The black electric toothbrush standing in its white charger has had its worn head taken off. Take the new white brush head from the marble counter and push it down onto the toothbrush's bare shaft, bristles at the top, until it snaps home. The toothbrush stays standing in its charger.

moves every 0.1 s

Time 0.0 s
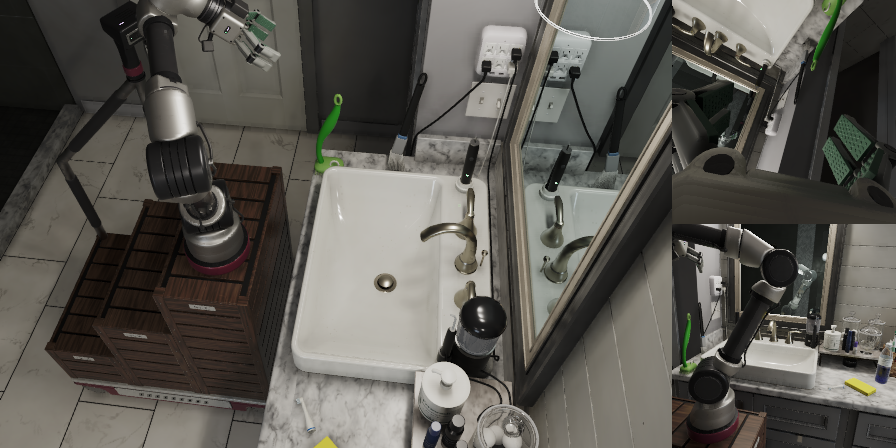C553 R459702528575566507486506599112

R499499501
R504500498500503500500
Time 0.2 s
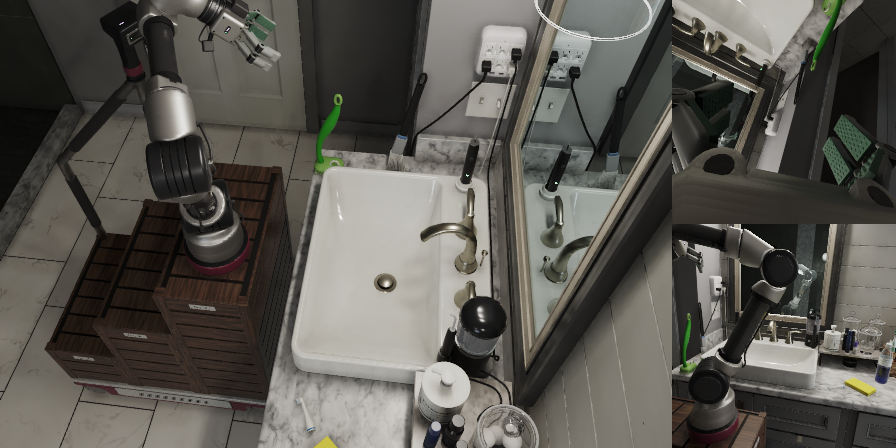C553 R459702528575566506486506599112

R512502492501507501493
R520505484502511502500
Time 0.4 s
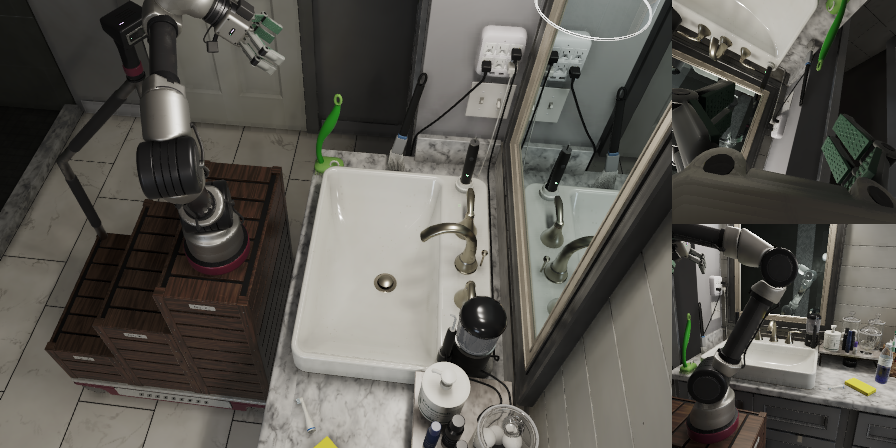C553 R463703526574567502493505600105

R526508475502514502491
R527510468502517502500
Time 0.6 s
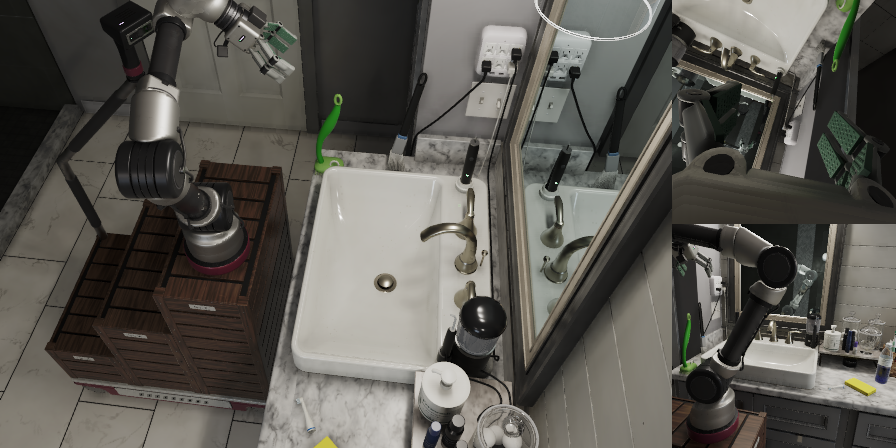C553 R469706519573568495504503600101

R526512462503518503496
R523514458503518503500
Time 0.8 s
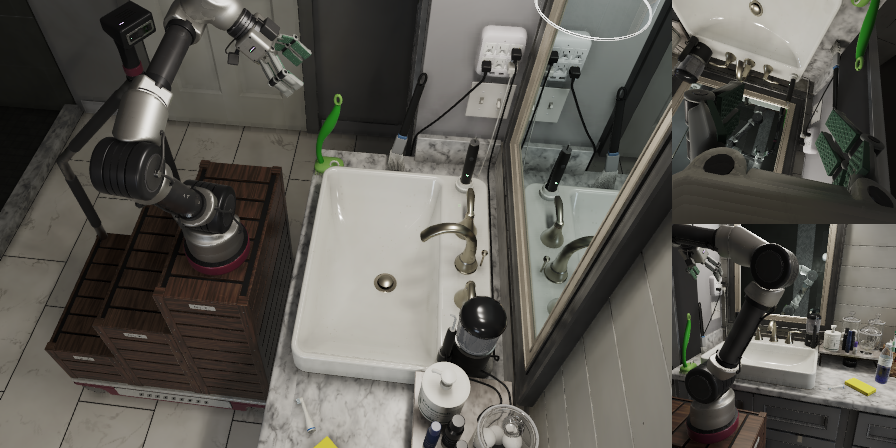C553 R475709510570571487517501598096

R519515455502518502496
R516515453502517502500
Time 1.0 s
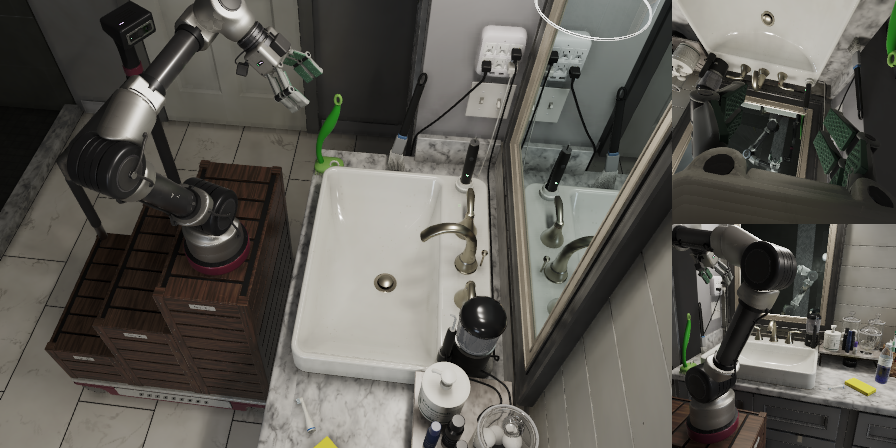C553 R479713500566572479530500595092

R513516452502516502496
R511517452501516502500
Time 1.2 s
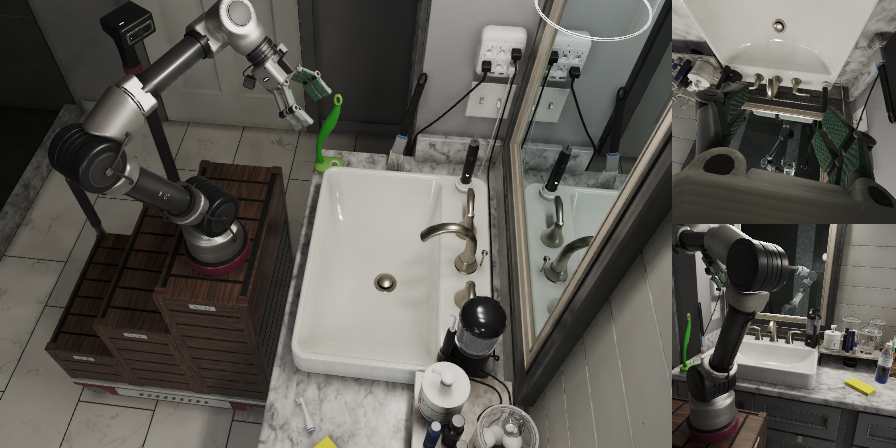C553 R482717490562574473541499591088

R509518452501515502497
R507518451502515501500
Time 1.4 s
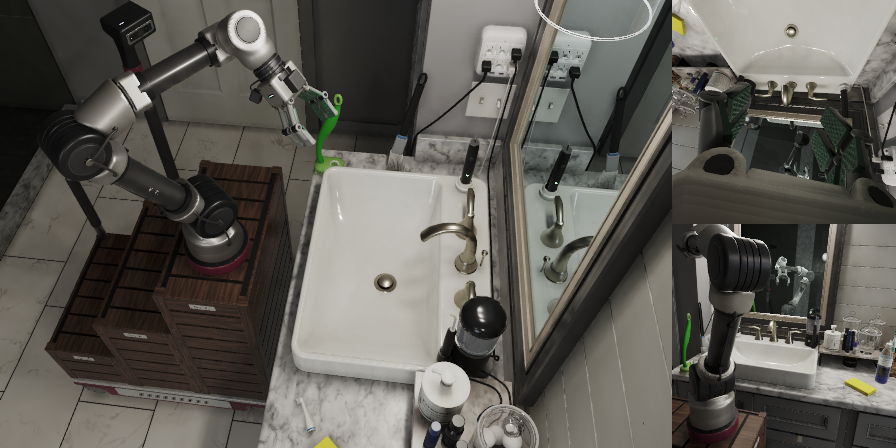C553 R484721479557576468551498586084

R505518451501515501497
R503519452501514502500
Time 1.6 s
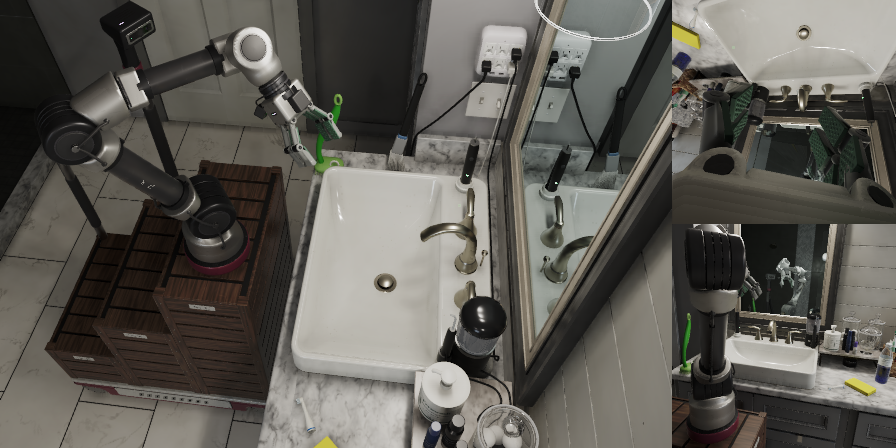C553 R485725468552577463560498580081

R502520452501514502497
R501520451501514502500
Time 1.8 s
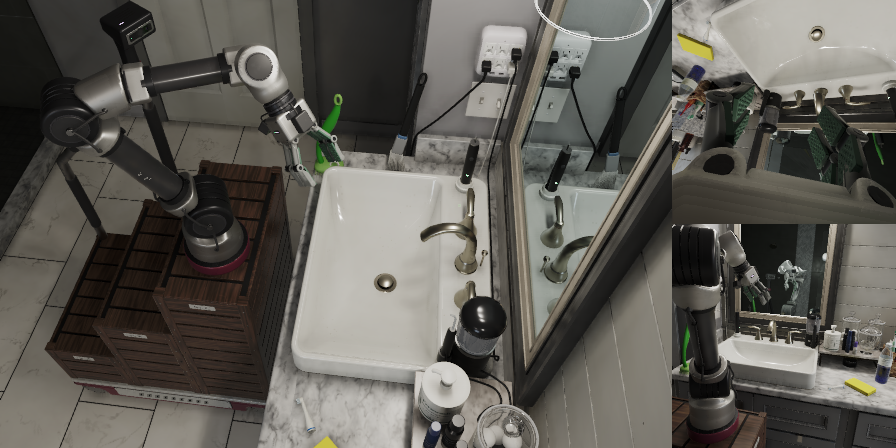C553 R485730458547579460568498574078

R500521452501514502497
R499522452501513502500
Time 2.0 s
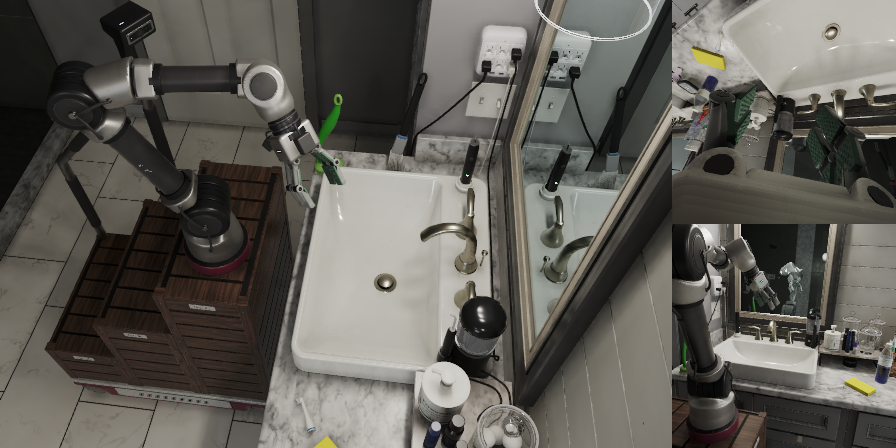C553 R485734450543580457573498568075

R499522453500513502497
R498523453500513502500
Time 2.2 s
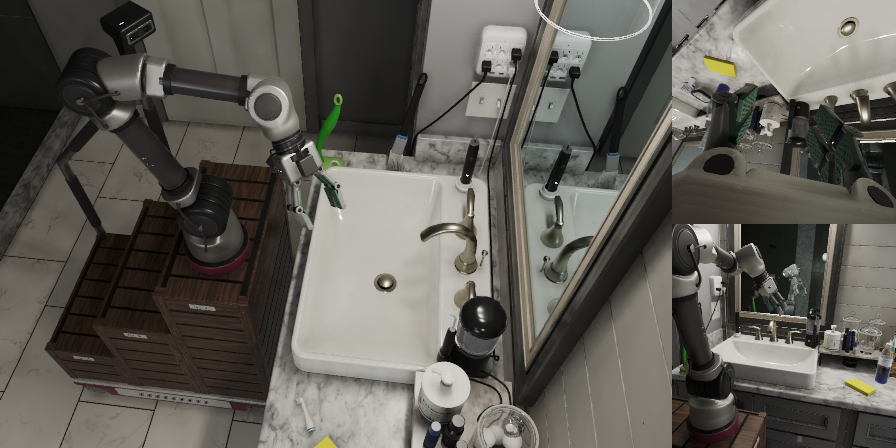C553 R485740437536581454580498559072

R497524453501513502497
R496525454501513502500
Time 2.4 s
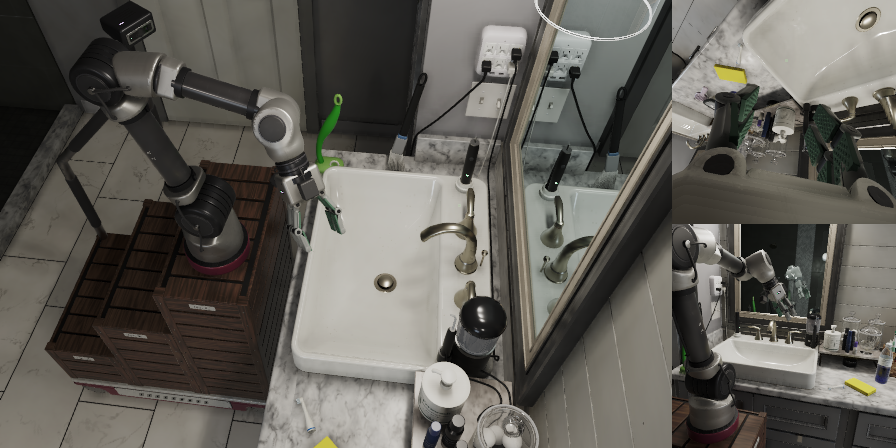C553 R485746426530583452586498552068

R496525455500513502497
R495526455500513502500
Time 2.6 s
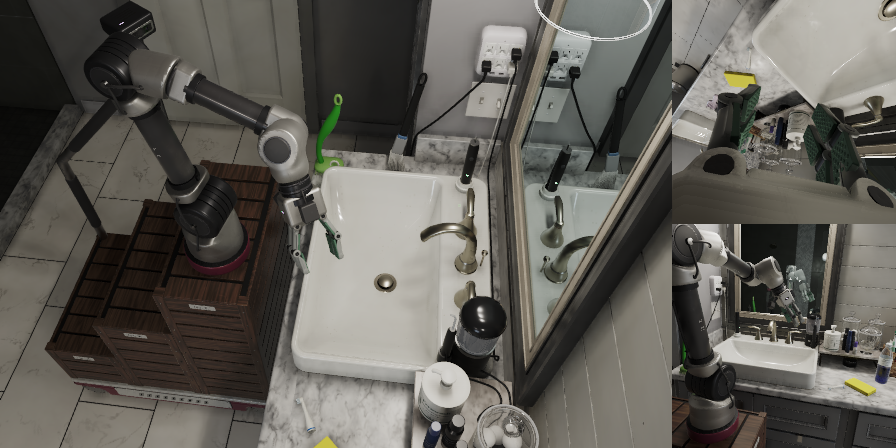C553 R484752416524584451590500543065

R494527456501513502496
R494528457501513502500
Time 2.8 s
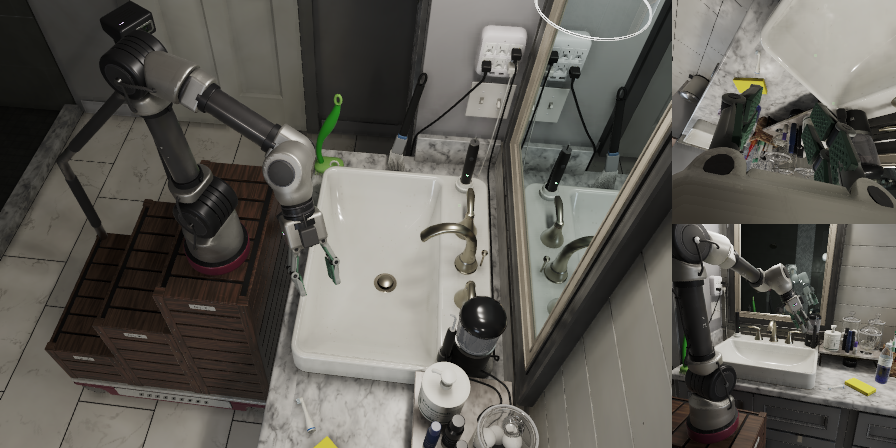C553 R483758407518585450594500534061

R494529457500513502500
R493530458500513502497
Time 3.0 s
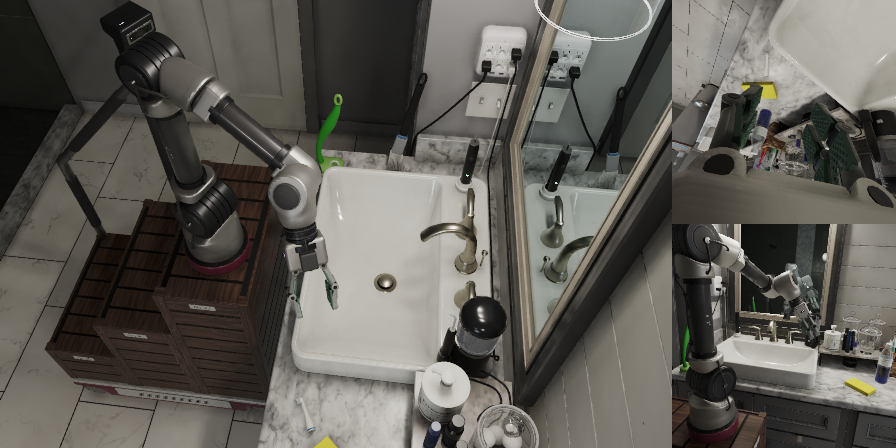C553 R481765397512585449597502525059

R493531460501513502494
R493532461501510502500
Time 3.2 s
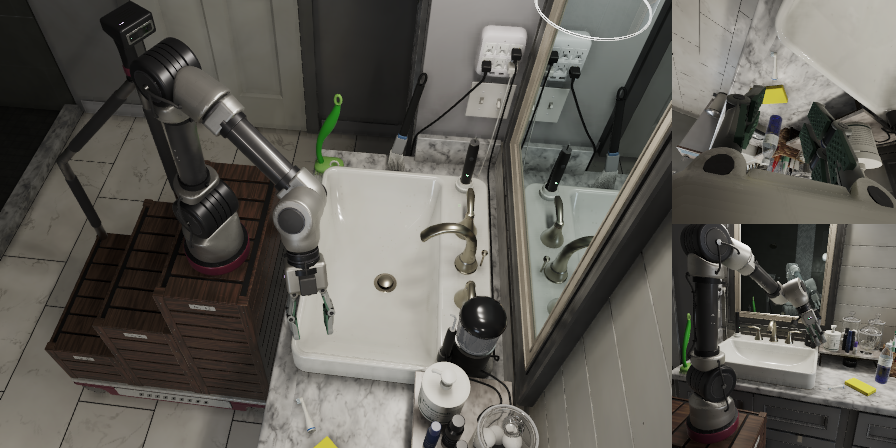C553 R480772388506586450599503516055

R493534462500505501497
R492535463
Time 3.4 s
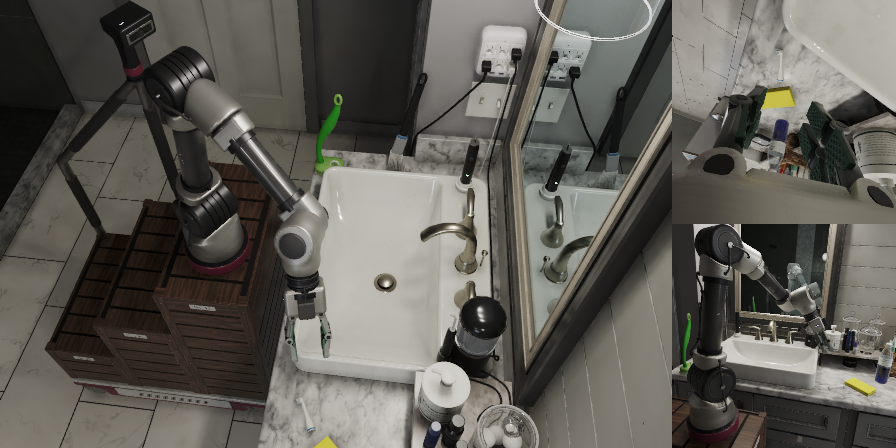C553 R478780380504587450599503514052

R492535465
R493530472
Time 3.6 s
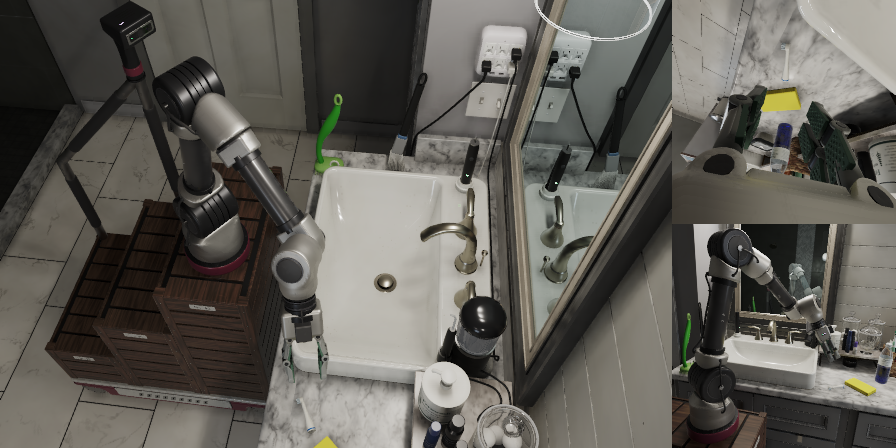C553 R477788372504587450599503514052

R495523481
R497514489
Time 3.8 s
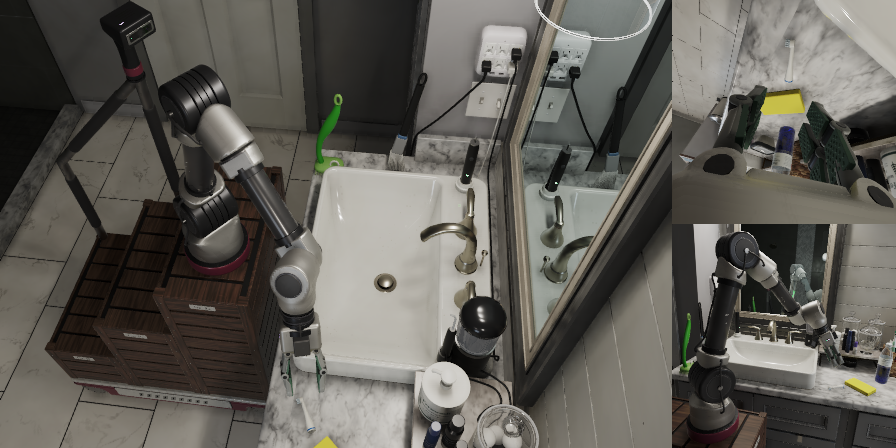C553 R476792368504587450599503514052

R498507495499500500497
R498502499
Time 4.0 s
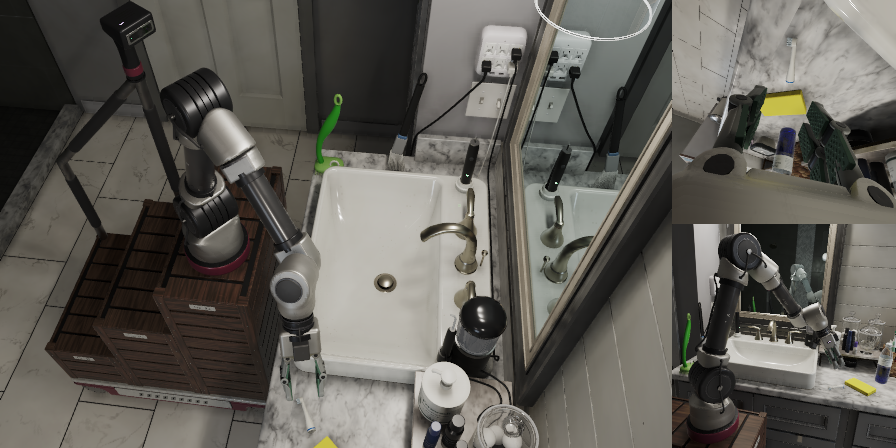C553 R476794368504586450599503514052

R499499500
hold
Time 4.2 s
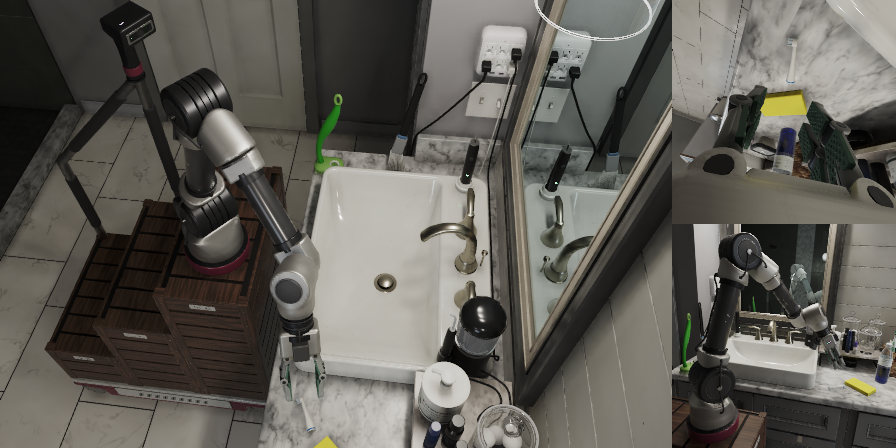C553 R476794367504586450599503514051

hold
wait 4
R499497502
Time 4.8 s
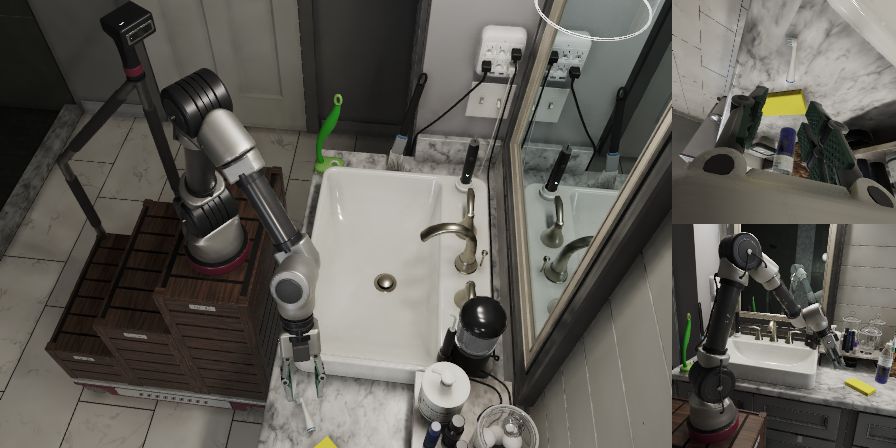C553 R476794367504586449599503514049

R498496503
hold
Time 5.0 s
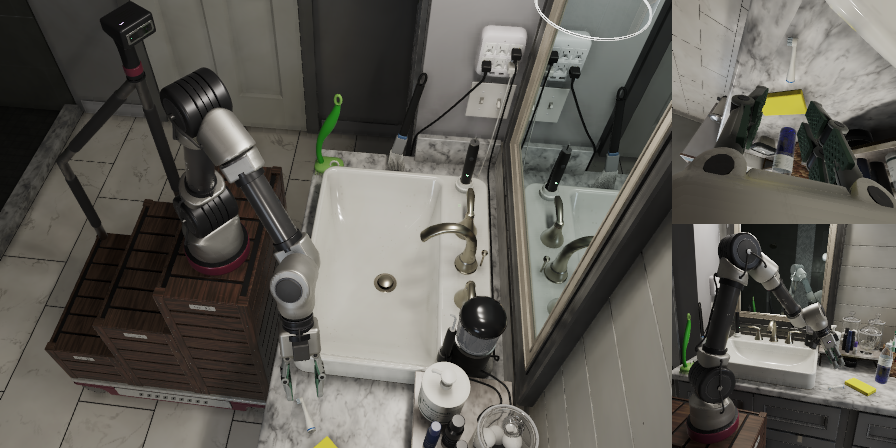C553 R476793368504586449599503514049

hold
hold
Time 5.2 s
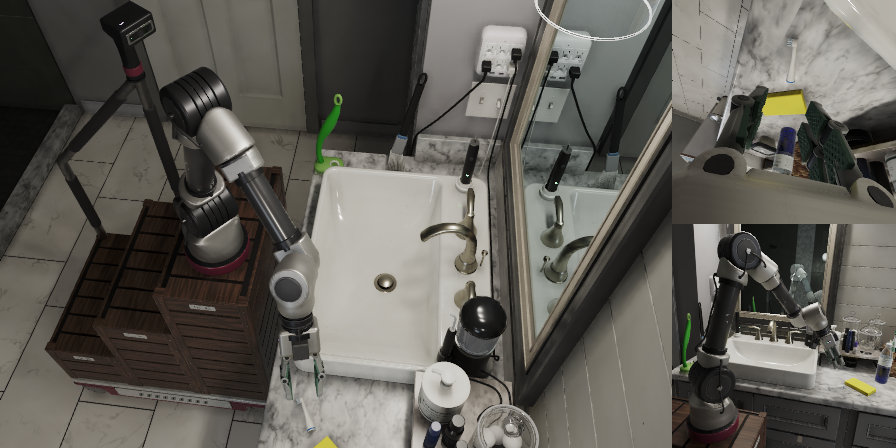C553 R475793368504586449599503514049

R499505498500501500481
R498513495501501500500
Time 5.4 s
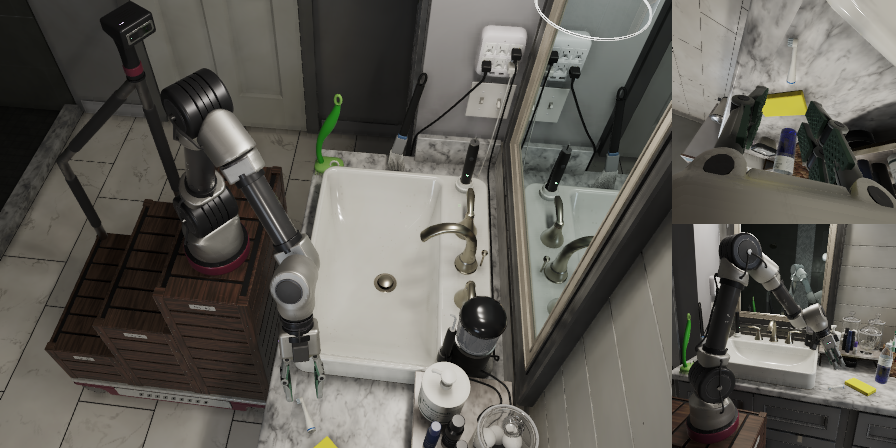C553 R475795367504586450599504513049

R498521494501500499500
R497526494501500499500
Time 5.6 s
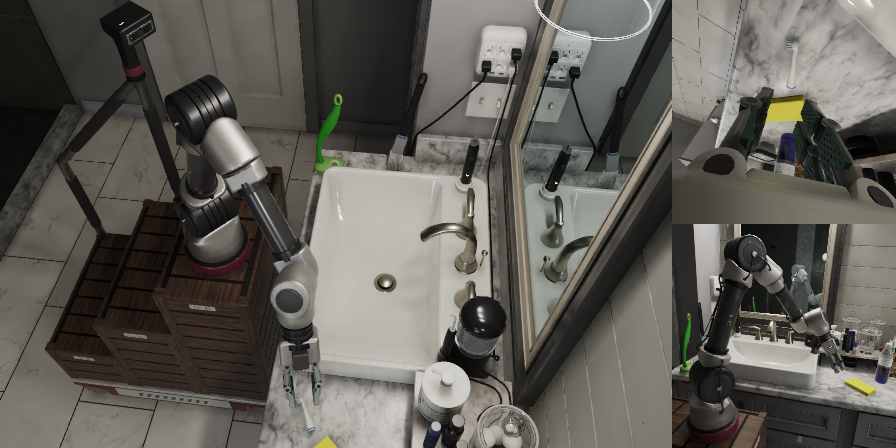C553 R475801365504587451599503513030

R497529495501500499500
R498529497
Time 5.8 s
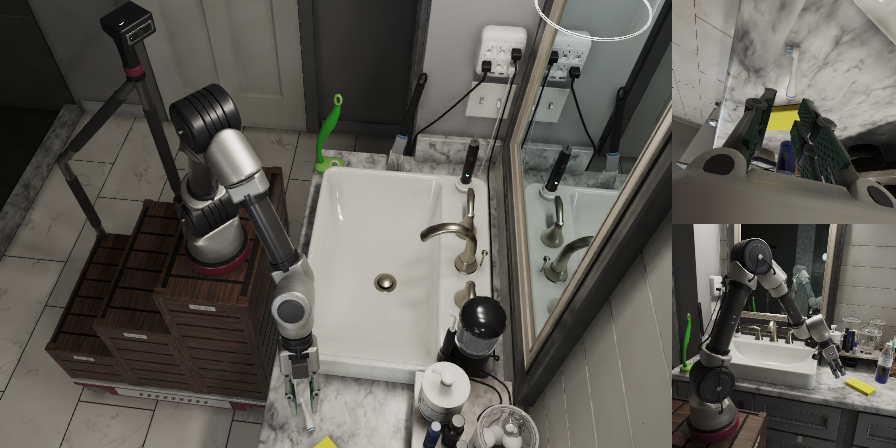C553 R475808364504587451599502513030

R498522499
R499514501
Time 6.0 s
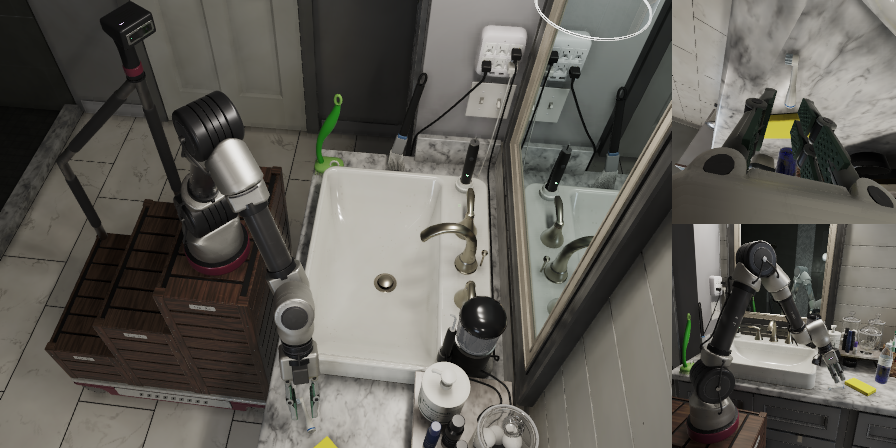C553 R475812364504587451599502513030

R499507502
R499503502
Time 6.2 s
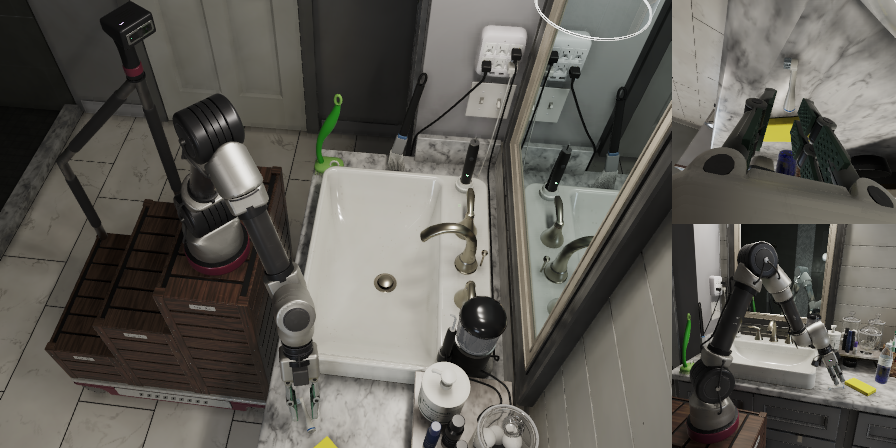C553 R475814364504587451599502513030

R499500501
hold
hold
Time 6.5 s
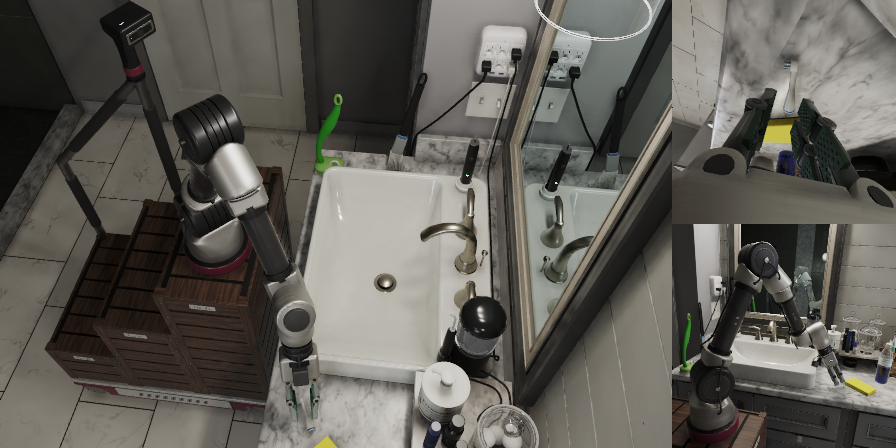C553 R475814364505587451599502513030

R499504501
R499510501
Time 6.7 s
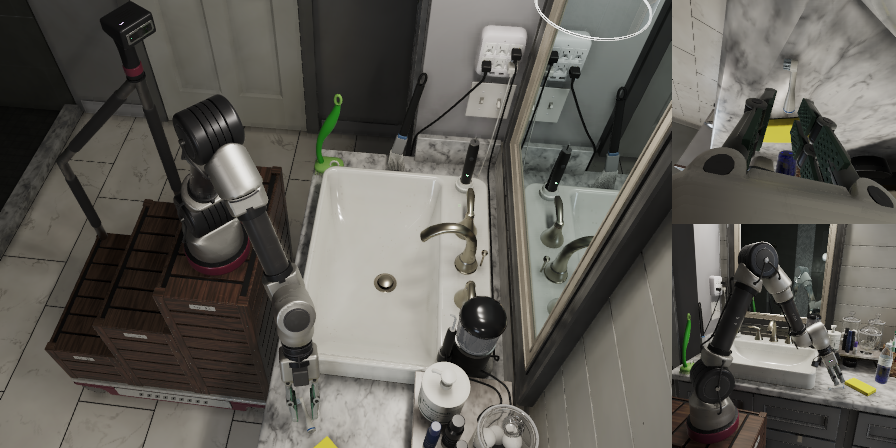C553 R475815364505587451599502513030

R499513501
R499511501
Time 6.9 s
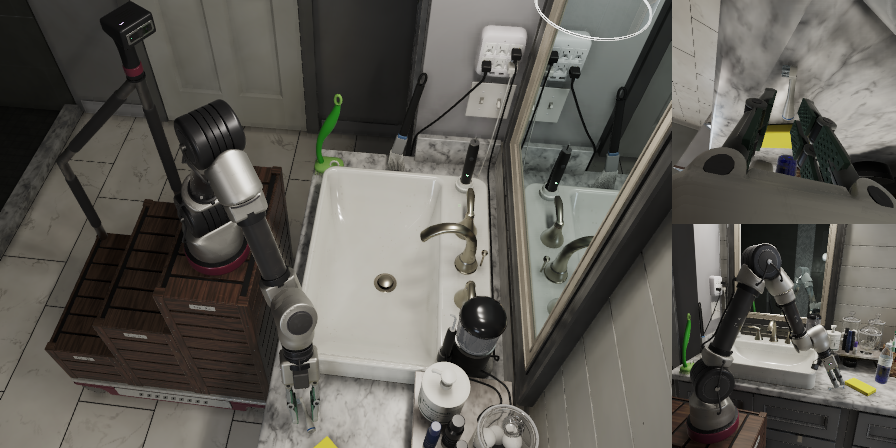C553 R475819364504587451599502513030

R499508501
R499505501
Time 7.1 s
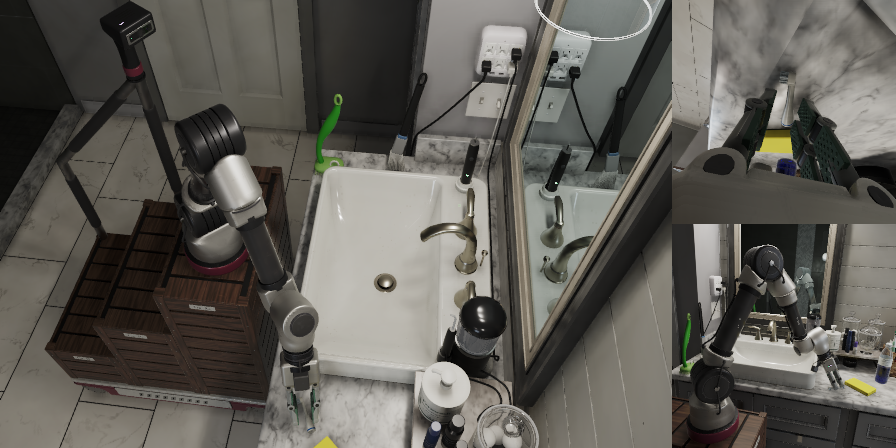C553 R475821364504587451599502513030

hold
hold
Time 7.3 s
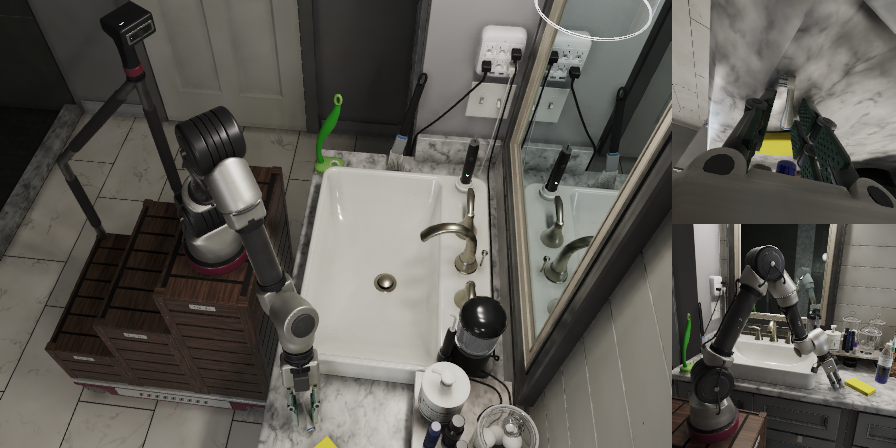C553 R475822364505587451599502513030

R499498501500500500470
hold
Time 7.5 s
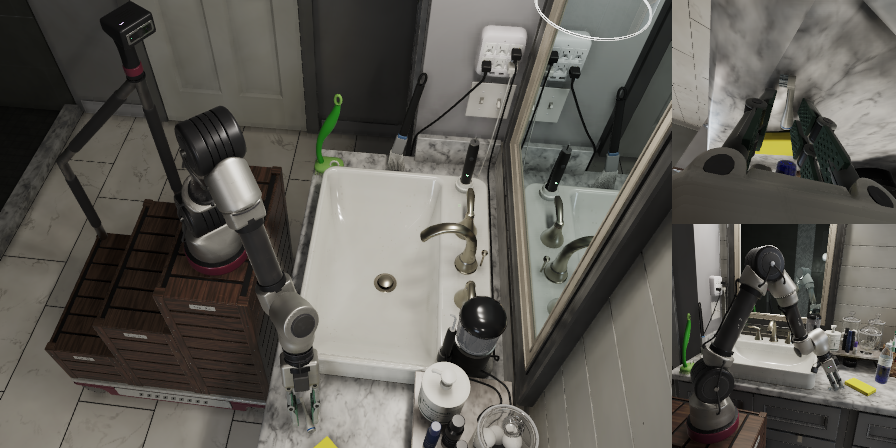C553 R475822364504587451599502513030

hold
hold
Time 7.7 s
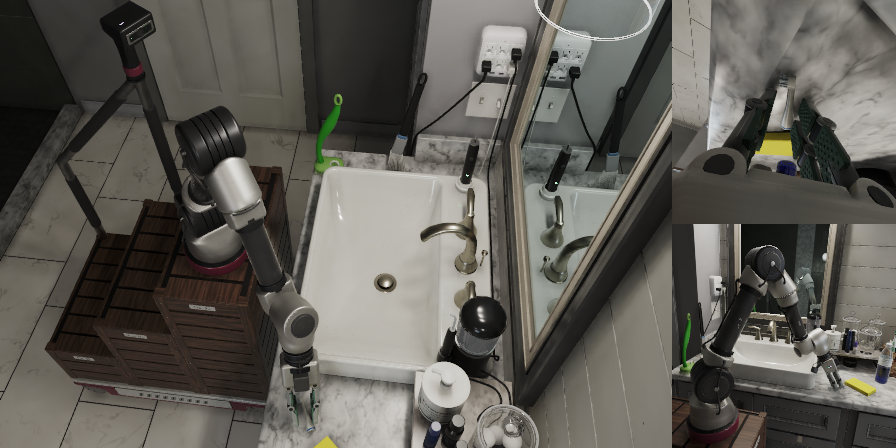C553 R475822364504587451599502513025

hold
hold
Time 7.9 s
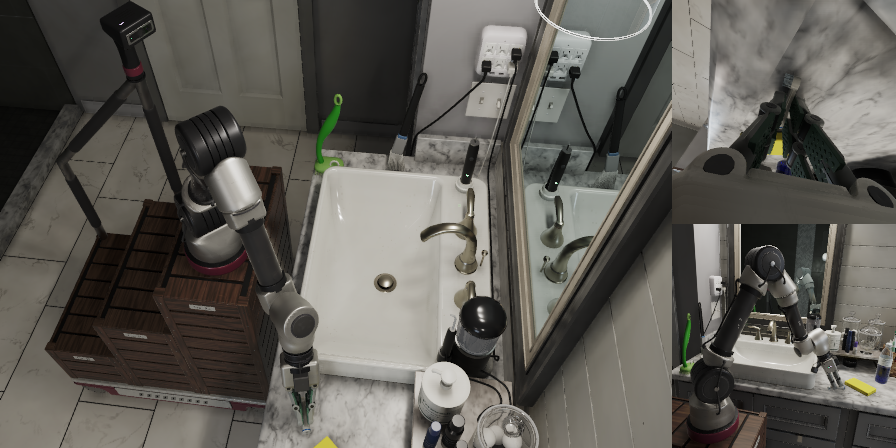C553 R475822364504587451599502513008

hold
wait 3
R500486501
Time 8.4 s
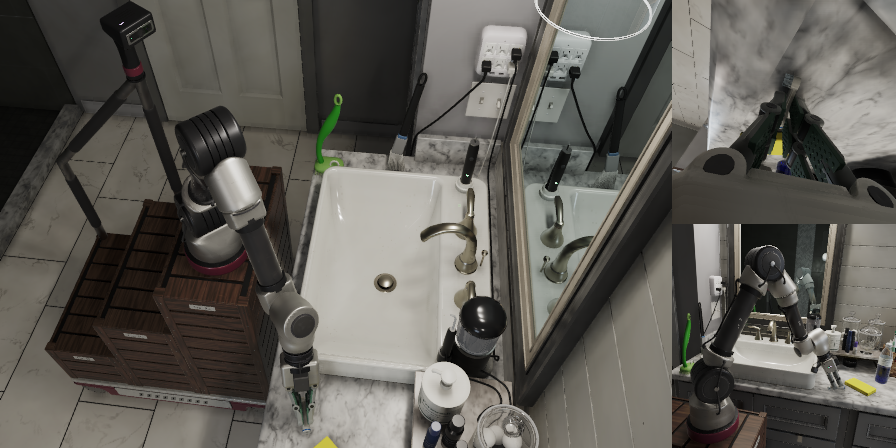C553 R475822364504587451599502513008

R500473502500501499500
R501463505499505496500
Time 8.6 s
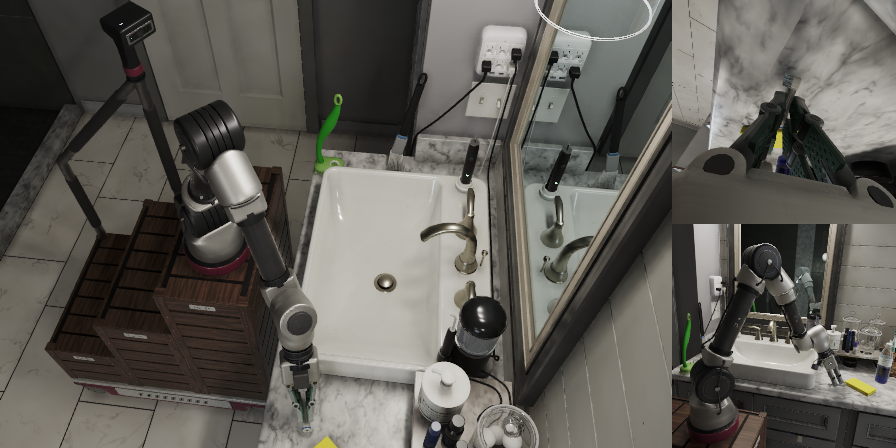C553 R475816364505587451599501513008

R503459506498509494500
R505458508499512491500
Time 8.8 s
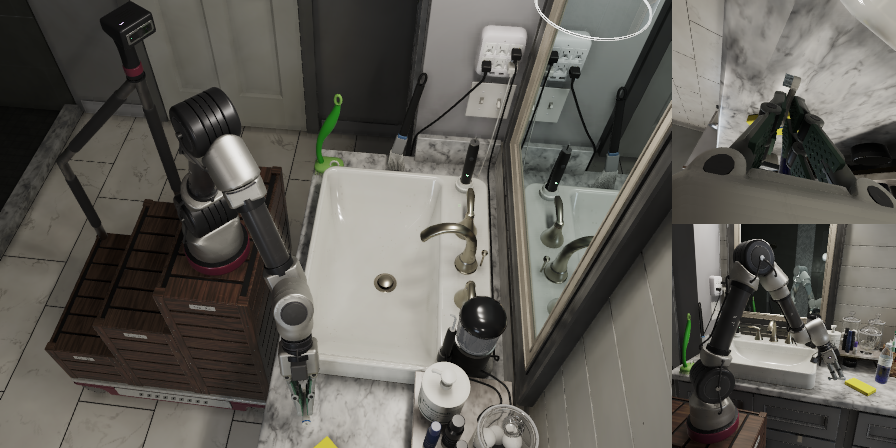C553 R476808365506586450600496506008

R507460511500514489500
R509460514501515489500
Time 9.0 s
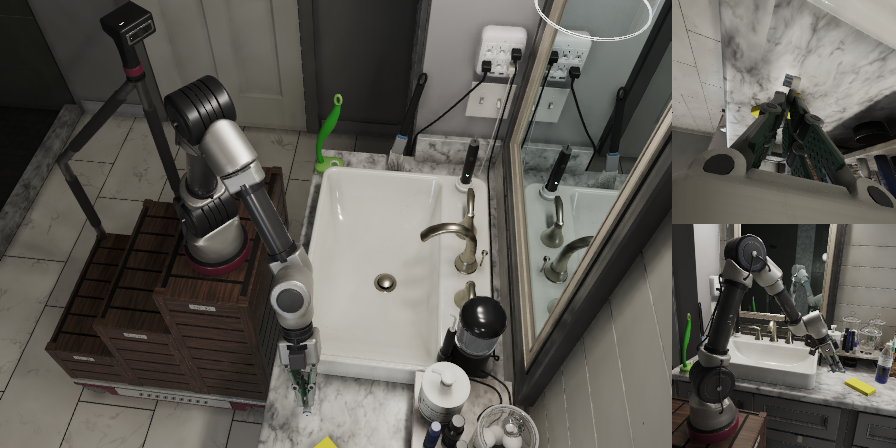C553 R477799367508586449599488496008

R511460517502514488500
R513462521503513487500
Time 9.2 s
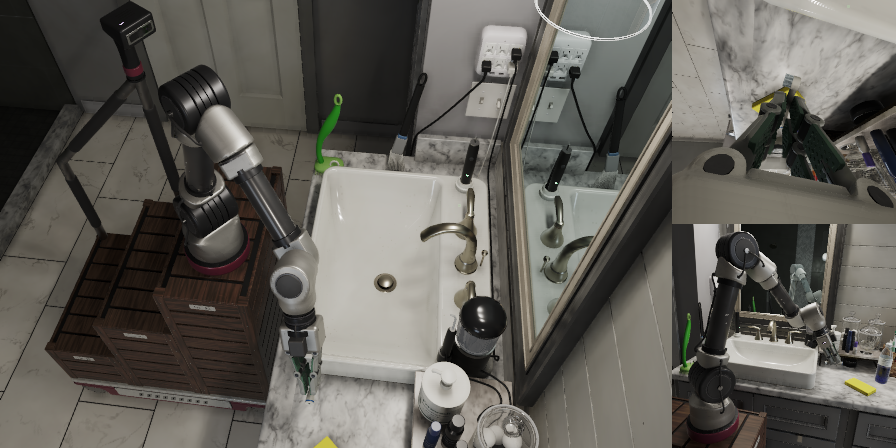C553 R480791370511585449597479485008

R515463524504513487500
R518463527505512488500
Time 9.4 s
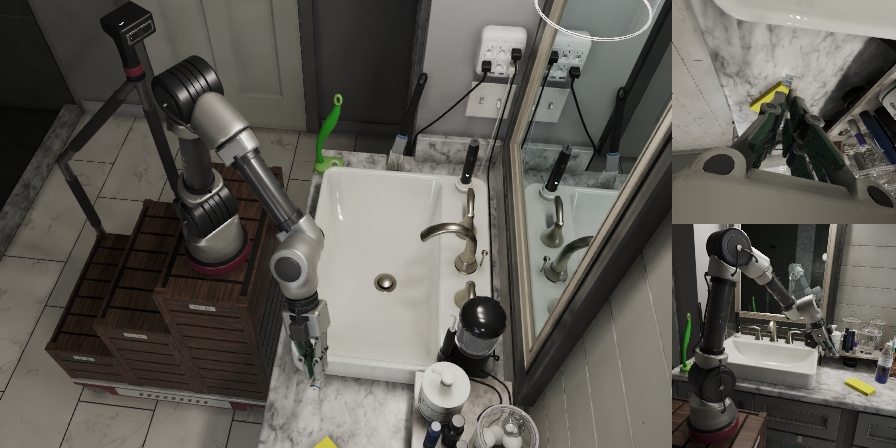C553 R483783375514585450592470475008

R520464530507511487500
R522466533509510487500
